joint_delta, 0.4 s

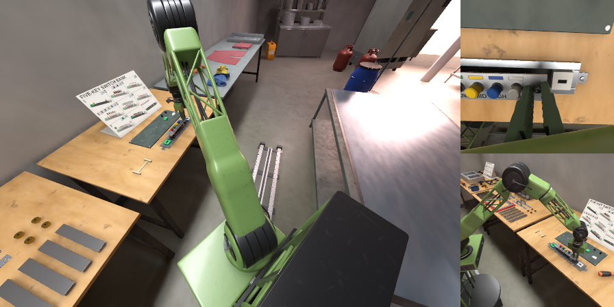R joints 16 45 93 0 42 -62, 892 -233 45, 1 0 -100, 73 -69 0, 14. Torso joints 556. Base. Camera -2 141 676, 50 -46 -74, -68 -74 0

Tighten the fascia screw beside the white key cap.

R499501497496506121500 B500500500
